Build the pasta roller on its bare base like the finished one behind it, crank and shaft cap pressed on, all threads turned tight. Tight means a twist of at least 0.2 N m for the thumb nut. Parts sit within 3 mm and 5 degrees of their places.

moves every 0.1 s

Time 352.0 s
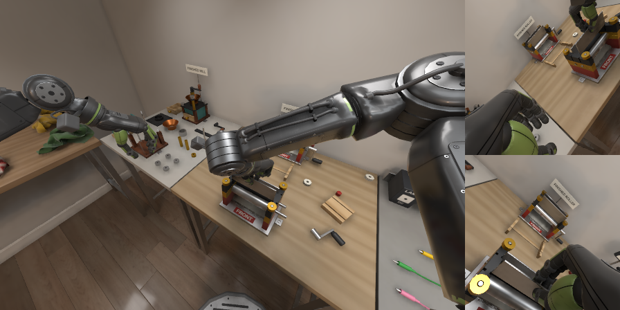C542 R513597324512599500558493581000t515539624i524552626m506553625r490543556l478542551e564524299 L430580339500600500419500442030t515476625i521431626m504431626r487431622l473429609e371548265

R500502498
R499501498
R500501499t502512496i498493497m500493497
R502500500
R503500500
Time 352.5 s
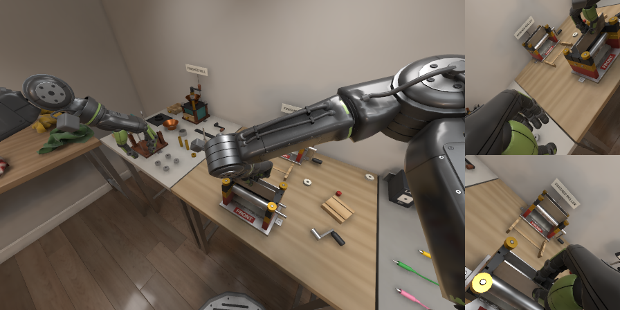C542 R513598324512599500558493581000t515539624i524552625m507553625r490543556l478542551e564524299 L430580339500600500419500442030t515476625i521431626m504431626r487431622l473429609e371548265

hold
R502500499
hold
R501500498
R500501497
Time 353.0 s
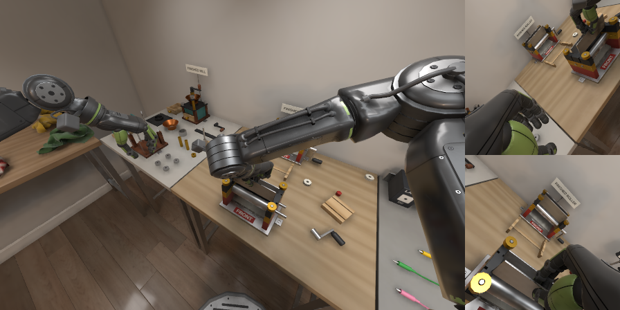C542 R513598324512599500558493581000t515539624i524552625m507553625r490543556l478542551e564525299 L430580339500600500419500442030t515476625i521431626m504431626r487431622l473429609e371548265

R500502498
hold
R501500499
hold
hold
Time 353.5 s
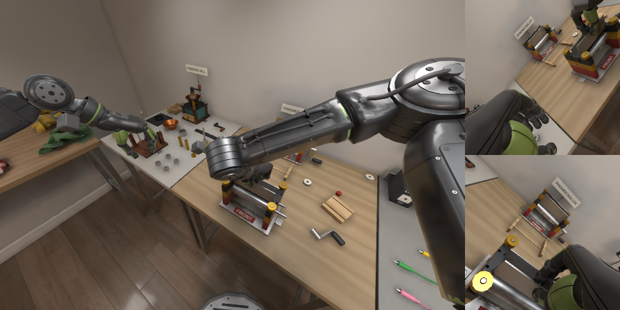C542 R513599324512599500558493581000t515539624i524552625m507553625r490543556l478542551e564525299 L430580339500600500419500442030t515476625i521431626m504431626r487431622l473429609e371548265

hold
hold
hold
hold
R501499499
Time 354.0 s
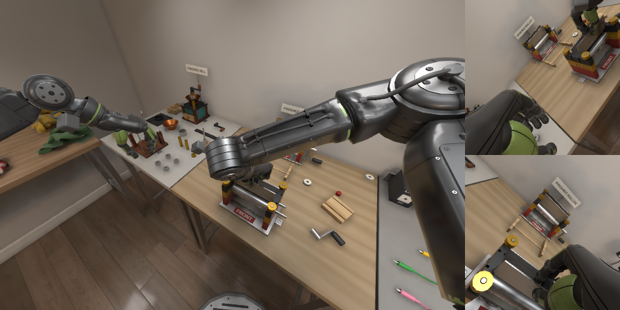C542 R513599324512599500558493581000t515539624i524552625m507553625r490543556l478542551e564525300 L430580339500600500419500442030t515476625i521431626m504431626r487431622l473429609e371548265

R501501499
R501503499
R501504499t503513495m499494496
R501503499
R501503499
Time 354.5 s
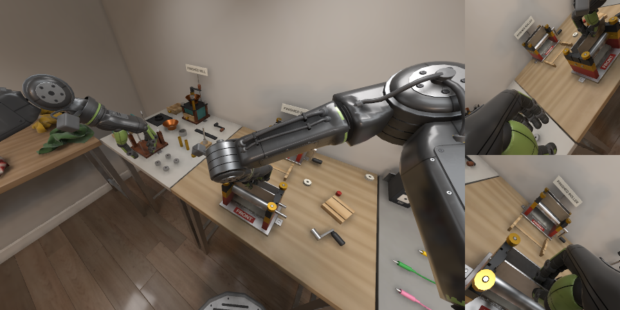C542 R513601324512599500558493581000t516539624i524552625m507553624r490543556l478542551e563526300 L430580339500600500419500442030t515476625i521431626m504431626r487431622l473429609e371548265

R501504499
R501504499
R501504499
hold
hold
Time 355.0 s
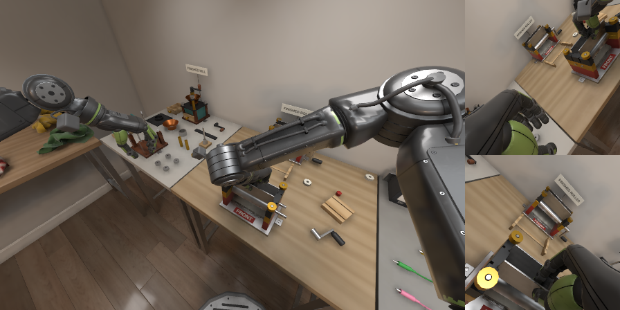C542 R513604324512599500558493581000t516539624i524552625m507553624r490543556l478542551e563528301 L430580339500600500419500442030t515476625i521431626m504431626r487431622l473429609e371548265

hold
Li500499500
Lt500505501i500493502m500497501r501502499
Lt499517502i501480502m500486502r501516490l502508498
R501500499 Lt500529500i502471500m501473501r502526473l505524486
Lt500530497i502473497m502468499r502526454l507531467
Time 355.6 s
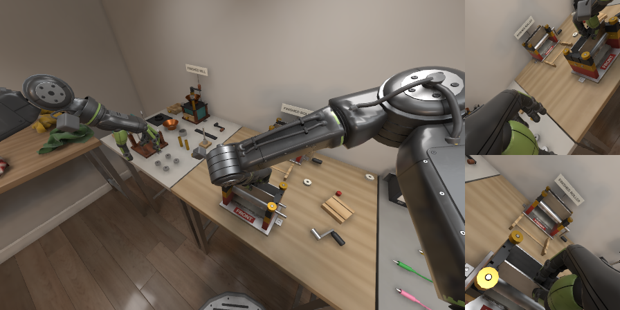C542 R513604324512599500558493581000t516539624i524552625m507553624r490543556l478542551e563528301 L430580339500600500419500442073t515497626i522407627m504412628r489453603l476446601e371548265

Lt500521496i502482496m502476497r502512458l504522455
Lm501488498r501503476
Lt500504499
Li500499500r500500498
Lr500500498l500500498
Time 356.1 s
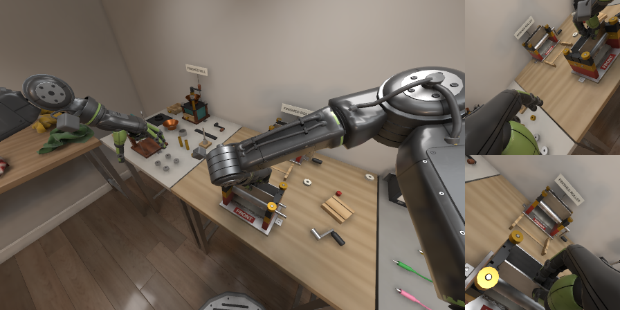C542 R513604324512599500558493581000t516539624i524552625m507553624r490543556l478542551e563528301 L430580339500600500419500442096t515512623i524394624m506394625r490460569l479461561e371548265

Rt502512496i499495498m499494497 Lt500496501i500503501m500502500r500500496
Rt501505498i499498499m499497499 L509500500t500483502i500512502m500512500r500500497
Rt500499500i500501500m500501500 L520503501500501500500t500484501i500514501
Rt500497500i500502500m500503500 L533506502500502500500t500487500i500512500m500512500
R501498499t500496500i500504500m501505500 L544507503500503500500t500491500i500509500m500512500
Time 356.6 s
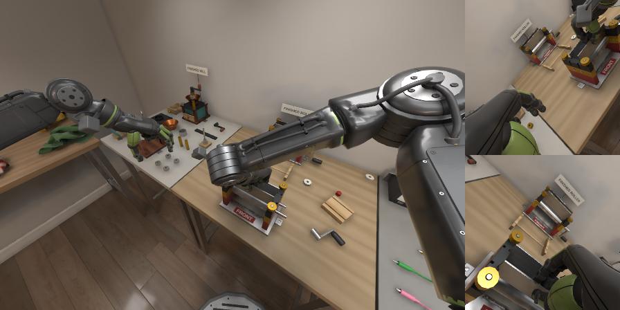C542 R513604324512599500558493581003t515537624i524554625m507555624r490543556l478542551e563528301 L440582341500600500418500443071t515495624i524410626m506408625r490460566l478461560e374548270

R501490499t500493500i500509500m500508500r500498502l500499501 L549508504500503500500t500486500i500511500m500512500
R502479500t500495500r500498506l501498505e502486494 L550509504501503500500t500486500i500511500m500512500
R513474500500498501500r500500505l500499504 L551510504501504500500i500510500m500512500e523492531
R528474500500494501500m500501501r500499504l500500505 L550510504500503500500t500498500i500505500m500505500e525494531
R542479500499491502500r500500502l500499504 L551508505501503500500t500498500i500505500m500505500e529497532
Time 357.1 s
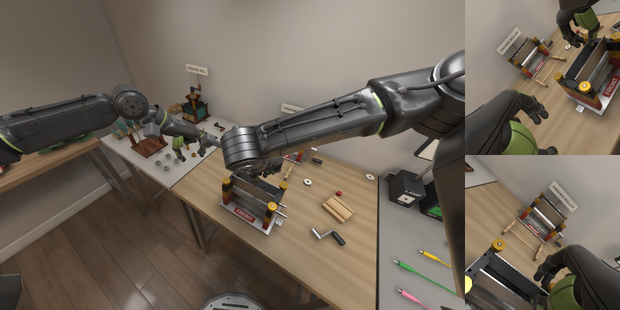C542 R521593325511599501553493584016t515531624i524562625m507562625r490541562l478540556e572521296 L468588344500600500414500448043t515481625i524423626m506424625r490460566l478461560e385545286

R551486501499489503500r500500502l501499504 L552509504501503500500i500502499m500501499e530498530
R555489502499488502500r500500502 L551510504500503500500t500501500i500502500m500501500e533498529
R554489501499488502500r500500502 L550509505500503500500t500497499i500503499m500502499e536500528
R553489501500488502500r500500502l500500501 L548509505501503500500t500499500i500501500m501500500e538501526
R553489501500488502500r500500502 L545508504501503499500t501495500i500502500m500502500e537500522
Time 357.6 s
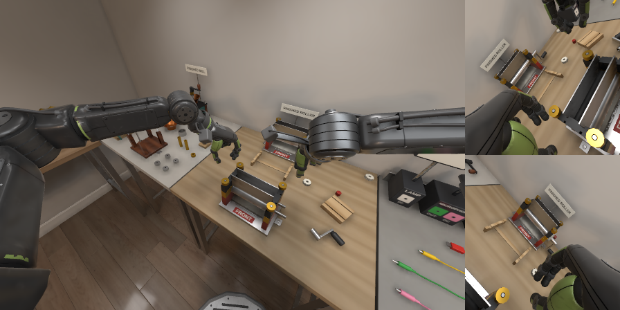C542 R550587326506600501533497594016t515531624i524562625m507562625r490541565l479539559e606523277 L495594347500600500411500454038t515479624i524427625m506426625r490460566l478461560e403544302

R553489501499488502500 L536507502501502499500t501489498i500504499m500505499r500500497l501499498e530501516
R553490502499488502500 L525505501501502500500t500501500i500500501m500501500r500499500l501500500
R551490502499489502500 L513502501i500499500r500500501
R548489501499489502500 L504499500l500500501
R539491501500491502500
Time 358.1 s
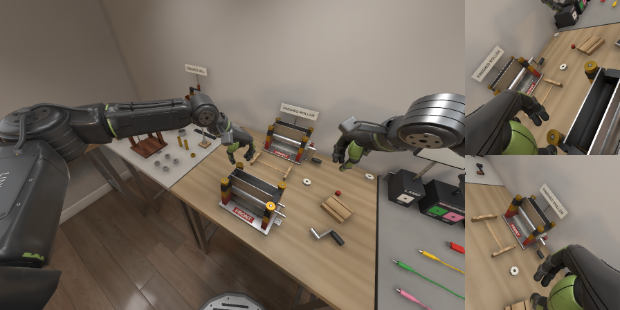C542 R577582328501600500513500599016t515531624i524562625m507562625r490541566l478539560e626537250 L504596348500600501410500456037t515479624i524427625m506427625r490460566l479461560e413544308

R528493501500493501500
R515496500
hold
hold
hold
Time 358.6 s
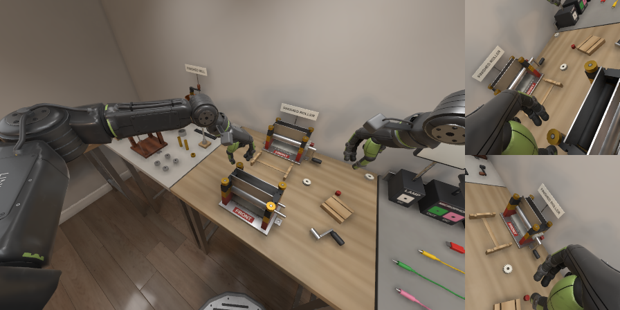C542 R583581328500600500508500600016t515531624i524562625m507562625r490541566l478539560e629541244 L504596348500600501410500456037t515479624i524427625m506427625r490460566l479461560e413544308

hold
hold
L498499499
R497498499 L497499499
hold
L498499499
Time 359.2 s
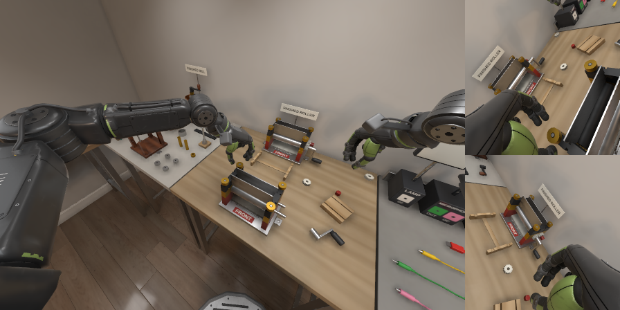C542 R583581328500600500508500600016t515531624i524562625m507562625r490541566l478539560e629541244 L504596349500600501410500456037t515479624i524427625m506427625r490460566l479461560e413544307

hold
hold
L499506499
L500513498
R498499499 L500515498
L500512499500500499500
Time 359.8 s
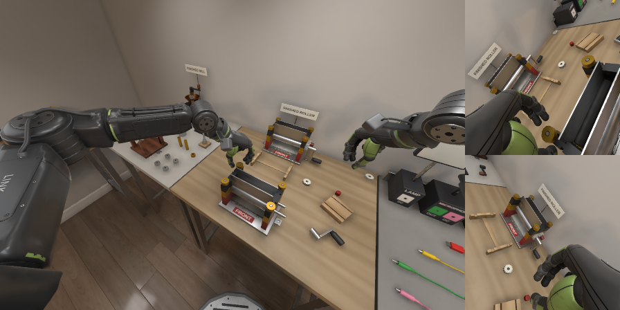C542 R583581328500600500508500600016t515531624i524562625m507562625r490541566l478539560e629541244 L504600348500600501410500456037t515479624i524427625m506427625r490460566l479461560e413547308

L499506499
L499501498
hold
L499499499
Lt500494500i500504500m500504500
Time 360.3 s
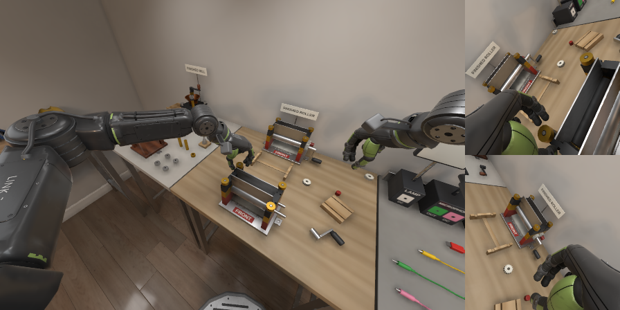C542 R582581328500600500508500600016t515531624i524562625m507562625r490541566l478539560e629541244 L504602348501600501410501456037t515479624i524427625m506427625r490460566l479461560e413548308

hold
Li500504500m500504500
Lt500496500i500504500m500504500
L499498500t500496500i500504500m500504500
Lt500496500i500504500m500504500
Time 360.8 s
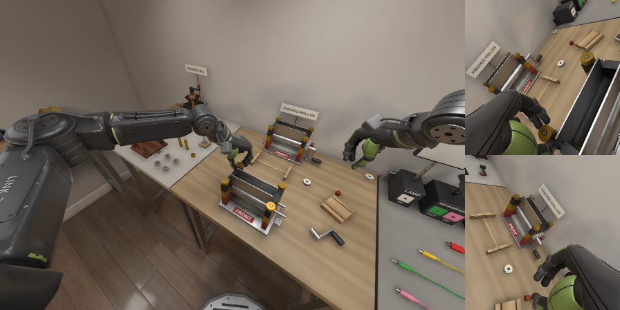C542 R583581328500600500508500600016t515531624i524562625m507562625r490541566l478539560e629541244 L504602349501600501410501456023t515472624i524434625m506434625r490460566l479461560e413548308

L499499499t500499500i500504500m500504500
Lt500501500i500504501m500504501
Li500504500m500504500
Lt501491498i499503499m500502499r500500499
L498499499500501500500t502475492i498510496m499509495r500500497l500500498
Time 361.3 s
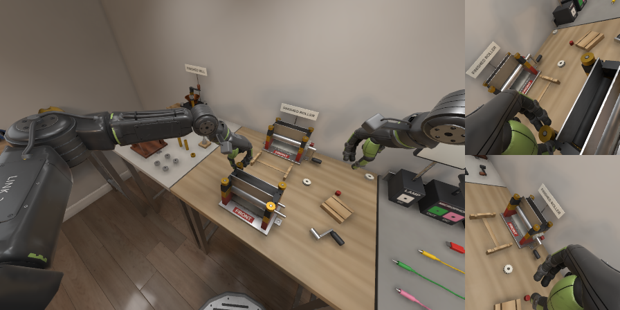C542 R582581328500600500508500600016t515531624i524562625m507562625r490541566l478539560e629541244 L504602349500600501410501456019t515471624i524437625m506437625r490460566l479461559e413548308

L498499499500507500500t504462483i497516493m499516491
L499499499500513500500t505461481i497519492m499518491r500500497l501500497
L500498499500515500500t505462481i497520492m500518491r500500497
L500498499500516499500r500500497l501499498
L500498499500516499500t502463482i497521492r500500497l500500498
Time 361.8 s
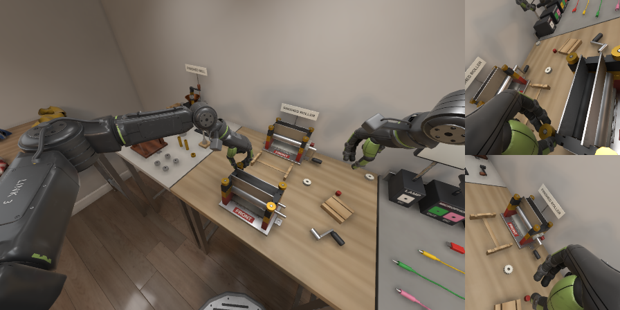C542 R583581328500600499508501600016t515531624i524562625m507562625r490541566l478539560e629541244 L504602349501600500402501479015t520468624i524437625m507439624r490460561l479460556e414552308

L500498497500516500500t500462481r500500497l500500498
L500498497500517500500e511504504
L501498496500516500500t496463481i497522491m499516492r500499497l500499498
L500498496500512500500
L500498496500508500500
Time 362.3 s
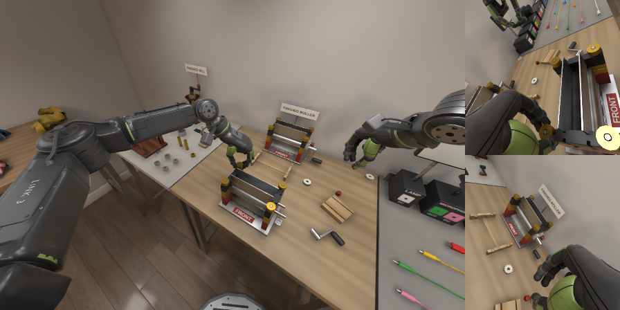C542 R583581328500600500508500600016t515531624i524562625m507562625r490541566l478539560e629541244 L504602348501600500400501505015t522468624i522438625m507440624r490459558l479460553e418555310

L499498497500507500500t493462481i498520491r499499499l500499498
L499498498500506500500
L499498498500505500500
L499498498500505500500t492462480i499519492m498515492r500499499
L499498498500504500500
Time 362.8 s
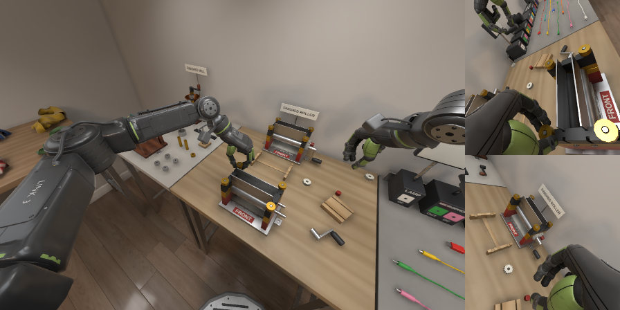C542 R582581328500600500508500600016t515531624i524562625m507562625r490541566l478539560e629541244 L504602348500600500401500514014t522468624i524439625m505440624r490458556l478459551e420556311

Lt491462481i498518493r500498499
hold
Lt492464481i496513495m501518491
L501498501500501500500
L501498502500508500500
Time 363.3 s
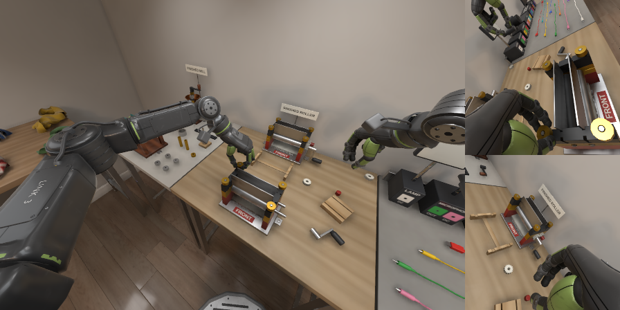C542 R583581328500600500508500600016t515531624i524562625m507562625r490541566l478539560e629541245 L504602348500600500402500518012t519467624i524441624m503438624r490457556l478459551e421556311

R500499499 L501498502501513499500
L501498501501510499500t491464481
hold
hold
L501498502501508500500
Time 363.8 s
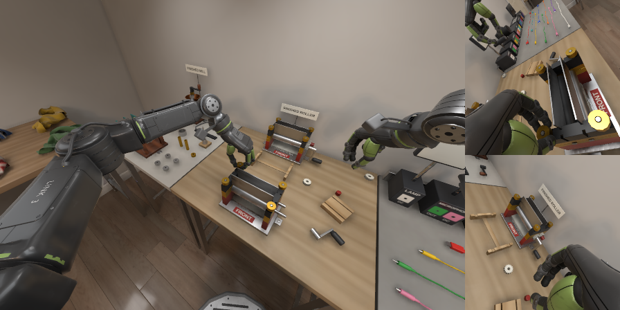C542 R583581328500600500508500600016t515531624i524562625m507562625r490541566l478539560e629541244 L504602348501600500405501530012t519466623i524441624m503438624r490457556l478459551e424558312

L501498502501515500500
L502498502500511500500
Lm502519490
hold
hold
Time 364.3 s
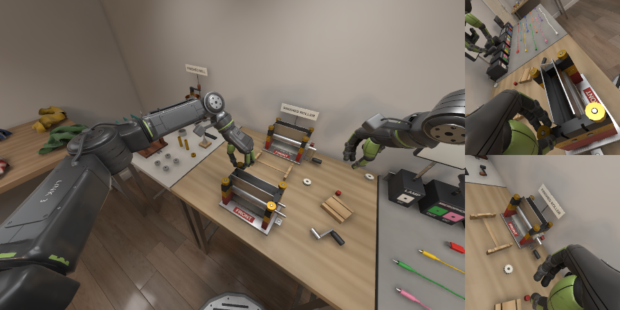C542 R583581328500600500508500600016t515531624i524562625m507562625r490541566l478539560e629541244 L504602348501600499409501542012t520467623i524441624m505438624r490457556l478459551e428558313

L501498501501505500500
L501498501501509500500
L501498501501507500500
hold
hold
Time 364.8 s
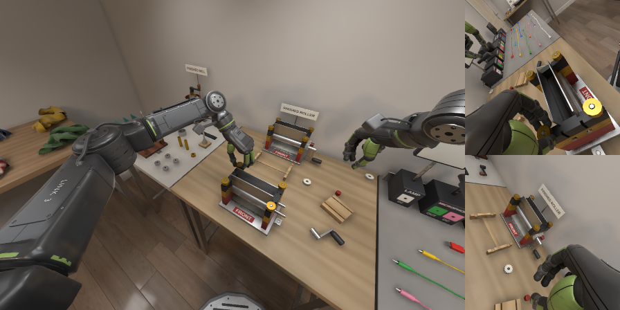C542 R583581328500600500508500600016t515531624i524562625m507562625r490541566l478539560e629541244 L504602348500600500413500549012t520466623i524441624m505438624r490457556l478459551e430559313

L499499499500500500500
hold
hold
hold
L499499499500500500500
hold
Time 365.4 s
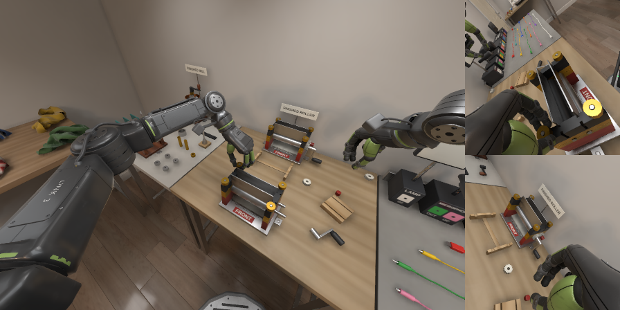C542 R583581328500600500508500600016t515531624i524562625m507562625r490541566l478539560e629541244 L504602348501600499412501548012t520466623i524441624m505438624r490457556l478459551e429559313

hold
hold
L499499499500500500500
hold
Li498512495
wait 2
Lt495480492i498506498m501512495
L501498501501503500500t499498500i499500500m500501500
